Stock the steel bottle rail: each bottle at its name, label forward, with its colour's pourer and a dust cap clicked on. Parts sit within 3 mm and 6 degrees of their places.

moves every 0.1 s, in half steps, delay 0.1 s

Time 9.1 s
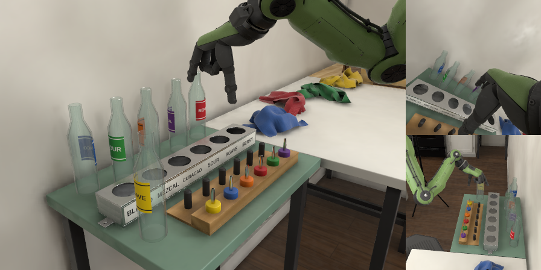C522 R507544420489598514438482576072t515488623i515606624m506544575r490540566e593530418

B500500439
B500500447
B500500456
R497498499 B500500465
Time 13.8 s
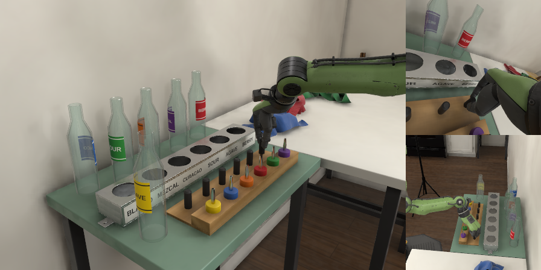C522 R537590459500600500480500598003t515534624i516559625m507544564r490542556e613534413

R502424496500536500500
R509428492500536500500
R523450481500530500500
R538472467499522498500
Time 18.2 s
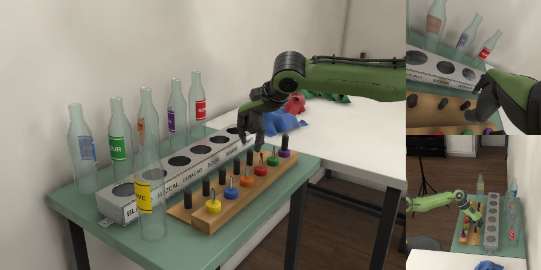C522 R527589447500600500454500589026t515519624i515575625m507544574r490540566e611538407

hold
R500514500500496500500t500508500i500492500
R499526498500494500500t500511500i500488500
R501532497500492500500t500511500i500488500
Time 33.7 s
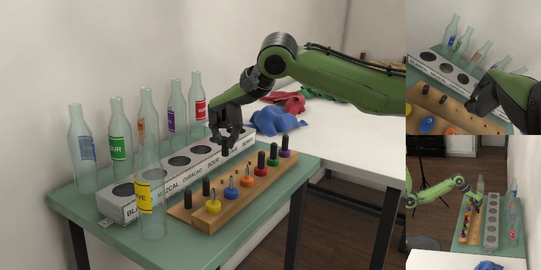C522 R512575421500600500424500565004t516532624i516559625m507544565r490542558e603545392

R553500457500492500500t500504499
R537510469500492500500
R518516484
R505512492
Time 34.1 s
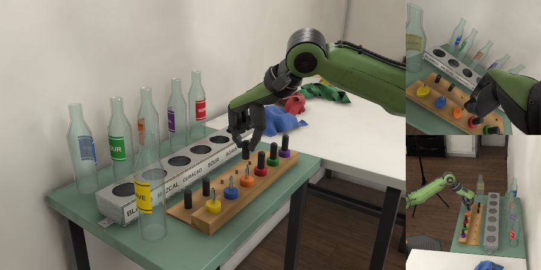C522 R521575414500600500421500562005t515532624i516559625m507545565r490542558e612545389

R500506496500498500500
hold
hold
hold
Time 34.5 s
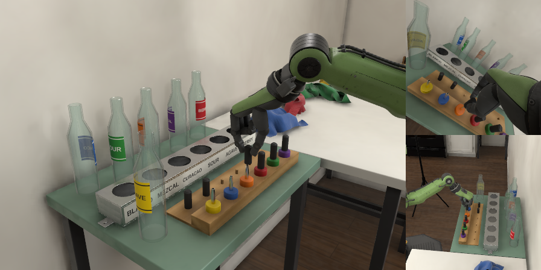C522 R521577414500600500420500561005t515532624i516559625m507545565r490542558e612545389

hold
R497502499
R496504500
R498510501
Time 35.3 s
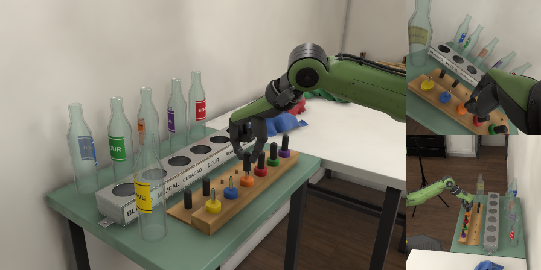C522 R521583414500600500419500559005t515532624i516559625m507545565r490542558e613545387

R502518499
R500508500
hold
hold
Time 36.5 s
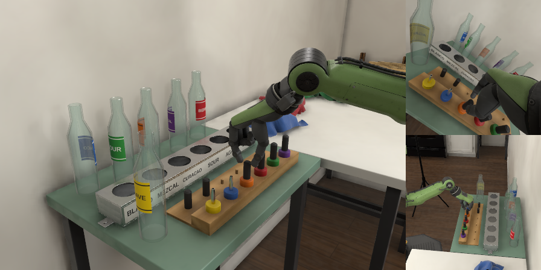C522 R521580414500600500419500559015t515525624i516566626m507544566r490542559e612545388

R466472498500498500500m499500506r500499505
R446494496500492500500m499500505r500499504
R426512495500488500500r500499503
R416524494500484500500m500500502
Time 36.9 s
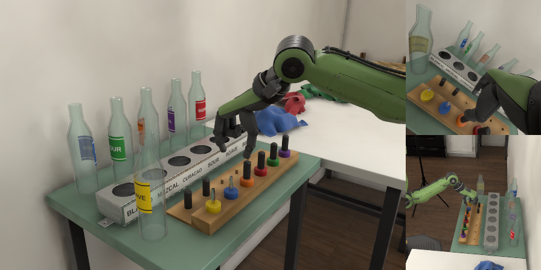C522 R510578413500600500417500556026t515519624i515575626m506544573r490540565e601547386

R430538494500486500500
R454546498500490500500
R478540499500494500500
R494530499
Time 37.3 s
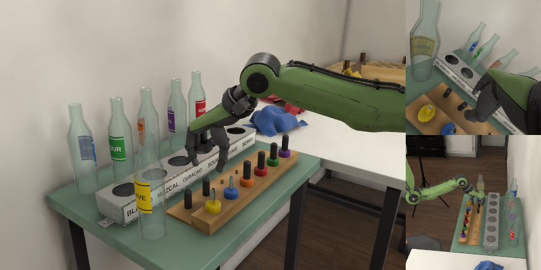C522 R499586412501600500413501549026t515519624i515575626m506544574r490540566e591547383

hold
R502506499
R500500500
hold
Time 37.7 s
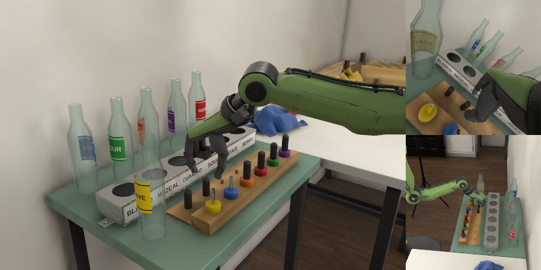C522 R499589412500600500413500549026t515519624i515575626m506544574r490540566e592547383

hold
hold
R500512500t500504500i500495500
R500526500500498500500t500512500i500487500
R500534500i500487500
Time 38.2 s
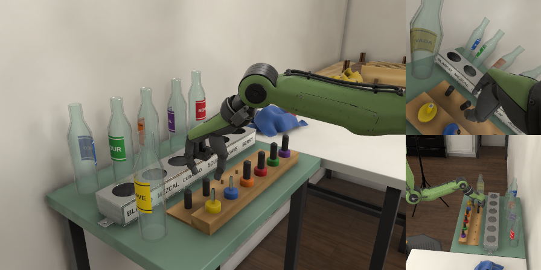C522 R499591412500600500412500548019t515523624i515570626m506544574r490540566e592547382

R500530500t500511500i501487500
R500518500t500509500i501493500
Rt500501500i501495499
Rt500505498i501492497m500500498r500500499
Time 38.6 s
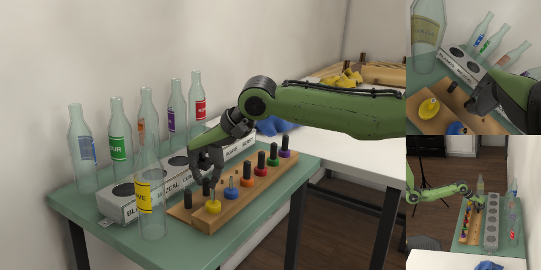C522 R499595412500600500412500548005t515532625i516559626m506544574r490540566e592547382

Rt501510496i502487495m500500497r500500497
Rt501512496m500500497
Rt501513496i502488496m500500497r500500497
Rm500500497r500500497
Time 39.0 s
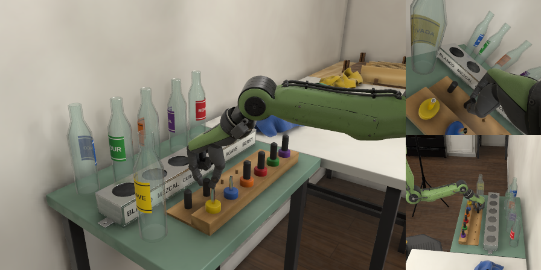C522 R499595412500600500412500548004t515532624i516557625m506544570r490540562e592547382

Rm500500497
R500498500m500500497r500500497
R500490500
R500476500m500500497r500501497
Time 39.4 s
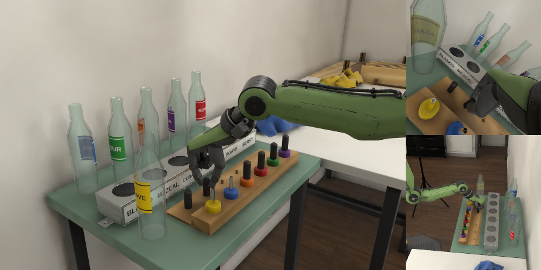C522 R499594412500600500412500548004t515532624i516557625m506544567r490540559e592547382

R500452500500502500500
R500432500m500500497
R502424496500504500500t502512497m500501498r500501499
R507428493
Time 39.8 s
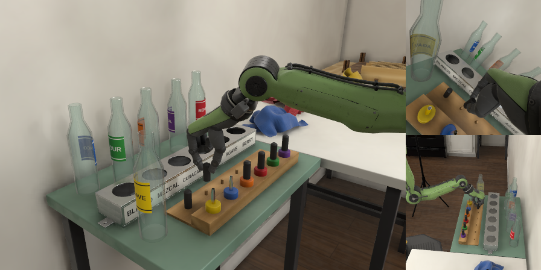C522 R499582412500600500413500549004t515532624i516557625m506545564r490542557e591547383

R522448482500500500500
R536472468500496500500m500500499r499501499
R549490457500492500500
R552498455500490500500
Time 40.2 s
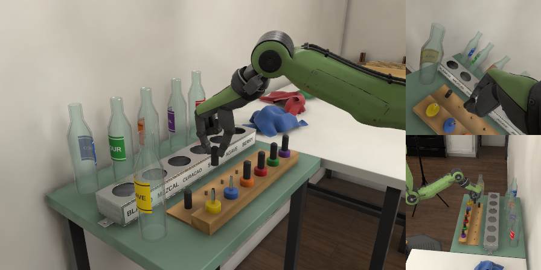C522 R506574407500600500412500547004t516532624i516557625m506545563r489543556e597548381

R536508468
R518516484499496498500
R504514495
hold
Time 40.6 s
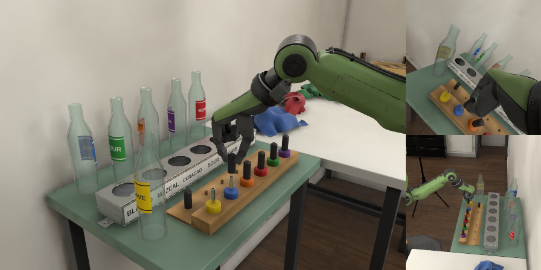C522 R512576402500600500410500544004t516532624i516557625m506545562r489543555e603548378

hold
hold
hold
R500510500
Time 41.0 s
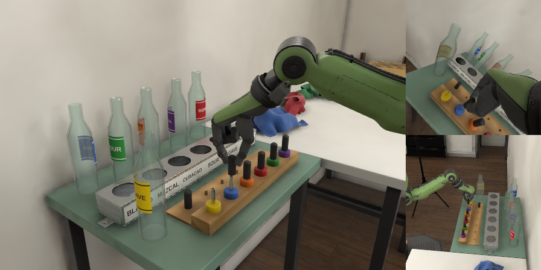C522 R512577402500600500410500544004t516532624i516557625m506545562r489543555e603548378

R498522501
R500536500500498500500
R499542498
R500534500
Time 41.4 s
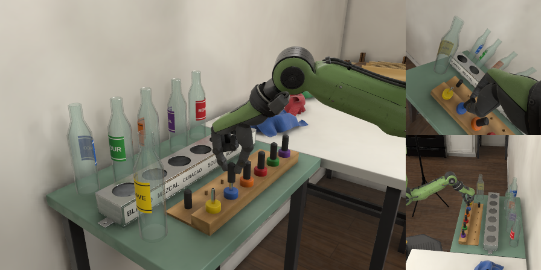C522 R512583402500600500410501543004t516532624i516557625m506545562r489543555e604548377

R500520500
hold
hold
hold
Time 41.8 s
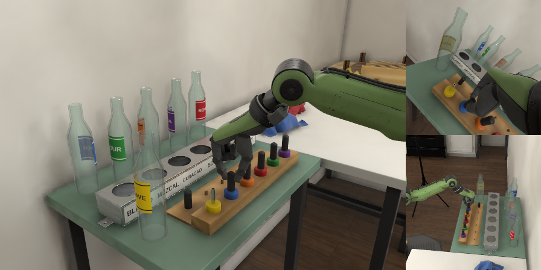C522 R512586402500600500410500543004t516532624i516557625m506545562r489543555e604548376

Rt501510497i501491497
R500498500t500503499i500497499
R500496500t500499500i500501500
R500494500t500498500i500502500
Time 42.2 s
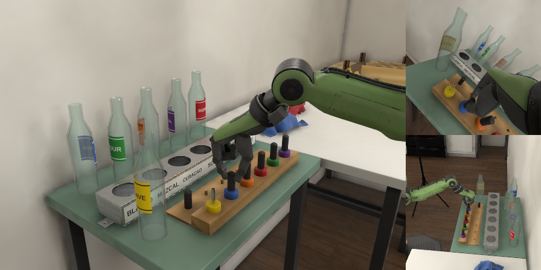C522 R512585402500600500410500543006t516531624i516558626m506545562r489543555e604548376

R500486500t500497500i500503500
R499476498t500496500i500504500
R494462499t500489500i499513500m500499505r500498504
R486456500i499514500m500499504r500499505
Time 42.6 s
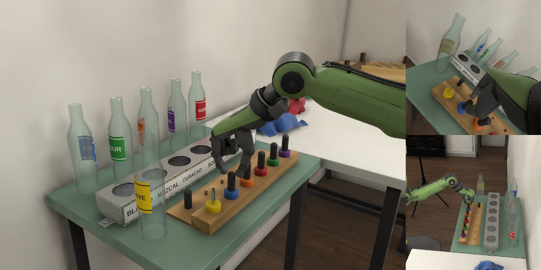C522 R511581402500600500410500543014t515526624i516565626m506545564r489542556e603548377

R466470498500496500500m500499507r500500506
R446494496500492500500m500499507r501499506
R426514495500488500500m500500506
R418526493500488500500r500499503
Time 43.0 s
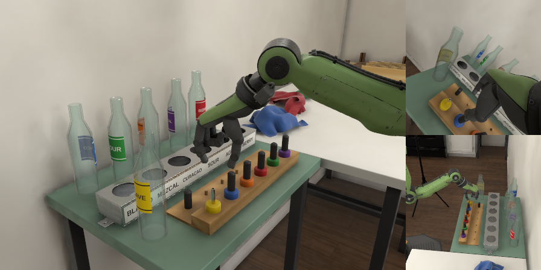C522 R501578401500600500408500539025t515519624i515575626m506543572r490541564e592548376

R432536493500490500500m500500502
R453544497501492502500r500500501
R477542498501496502500
R494530499
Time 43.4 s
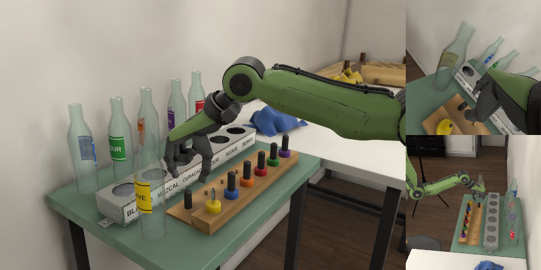C522 R490587401500600500406500533026t515519624i515575626m506543574r490540566e583546375

R500514500
hold
R500502500
hold
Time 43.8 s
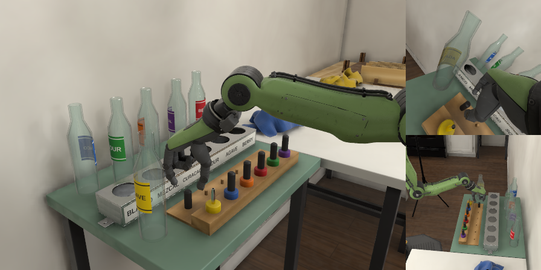C522 R490589401500600500406500533026t515519624i515575626m506543574r490540566e583547375

hold
hold
R500512500t500508500i500490500
R499526498t499512500i500487500
R499532498t500511500i501486500
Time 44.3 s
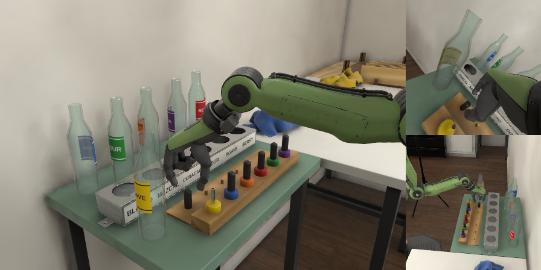C522 R490590401500600500406500533019t515523624i515570626m506543574r490540566e584547375

R500530500t500510500i501493499
R500518500t500506500i501495499
Rt500503499i501494498m500500499
Rt500506497i501489497m500500497r500500497
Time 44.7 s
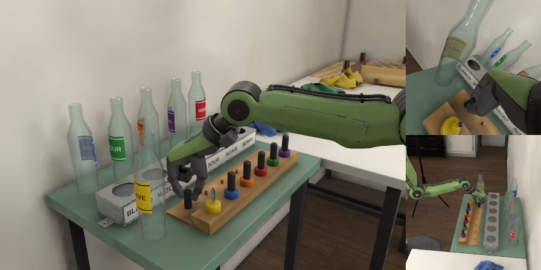C522 R490595401500600500406500533004t515533625i516560625m506543574r490540566e584547375

Rt501510496i502486496
Ri502489496m500500497r500500497
Rt502512497m500500497r500500497
Rm500500497
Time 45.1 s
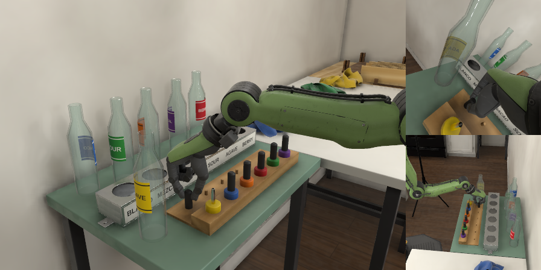C522 R490595401500600500406500533003t515532624i516557625m507543571r490541562e584547375

Rm500500497r500500497
Ri501489497m500500497r500501497
R500490500
R500474500m500500497r500501498
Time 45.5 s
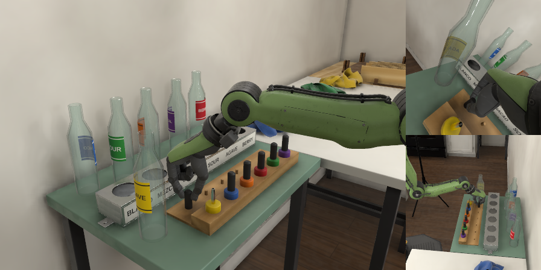C522 R490595400500600500406500533003t515533624i516558625m507544567r490541558e584547375

R500452500
R502432499
R502424496i502488496m500501498r500501499
R507428493
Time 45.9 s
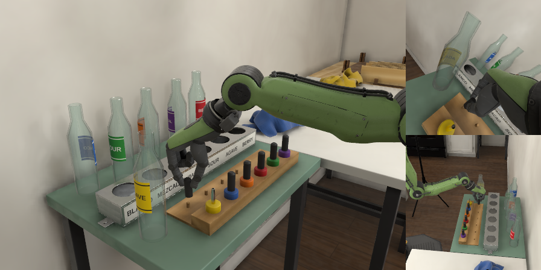C522 R490584400500600500406500533003t516533624i516558626m507544564r490542557e583546375

R522448482500496500500
R537470469499494498500
R549488457499492498500
R552498455500490500500
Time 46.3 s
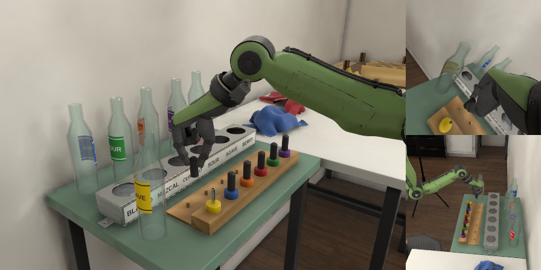C522 R496574396500600500405500531004t516533624i516557626m507545563r490543556e588548371

R539510468500492500500
R518516484
R504512495
R499506498
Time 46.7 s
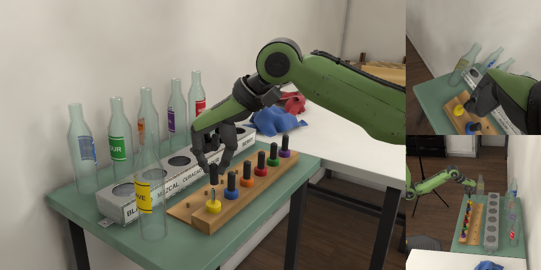C522 R503576390500600500404500526004t516533624i516557626m507545563r490543556e594548367

hold
hold
hold
R498502501
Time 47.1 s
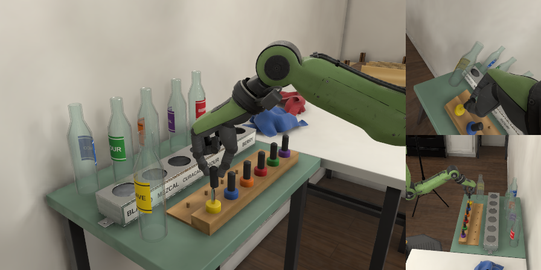C522 R502576390500600500404500526004t516533624i516557626m507545563r490543556e594548367

R496506500
R496512500
R497520499
R502532499
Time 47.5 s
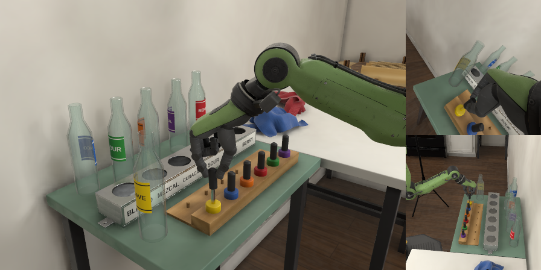C522 R502578390500600500404500526004t516533624i516557626m507545563r490543556e594548367

R502542499
R501534502
R500518500
R500506500
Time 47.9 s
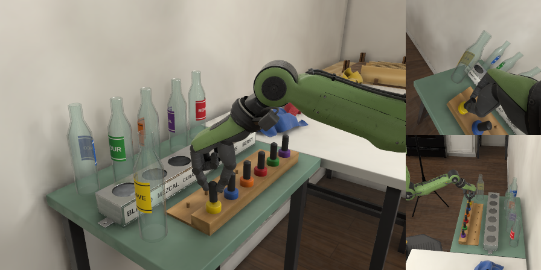C522 R502585390500600500404500527004t516533624i516557626m507545563r490543556e595549367

hold
hold
Rt500506498i501494498
R500498500t499500500i500499500
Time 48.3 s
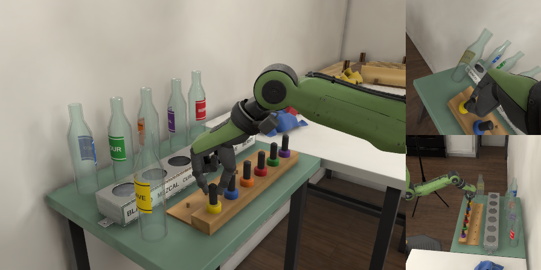C522 R502586390500600500404500527004t516533624i516558626m507545563r490543556e595549367

Rt500499500i500502500
R500494500t501498500i500503500
R500484500t501497500i500504500
R500474500t500492500i499509500m500500502r500499502
